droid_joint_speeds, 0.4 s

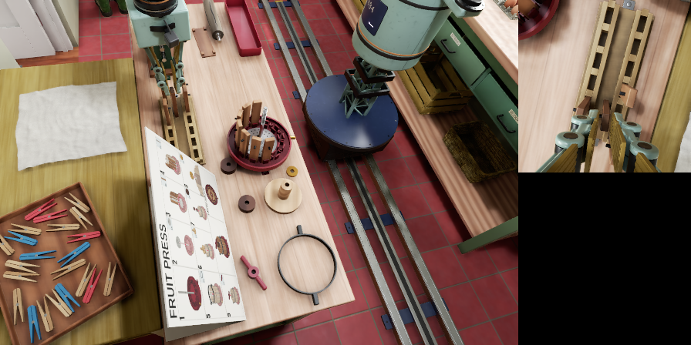R joints -18 55 83 0 42 -79, 889 274 130, -1 0 -100, 99 11 -1, 16. Torso joints 143. Camera 889 945 816, -21 -45 -87, -96 25 11

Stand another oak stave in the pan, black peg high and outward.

[0.00, 0.01, 0.00, 0.00, -0.01, 0.00, 0.91, 0.000]
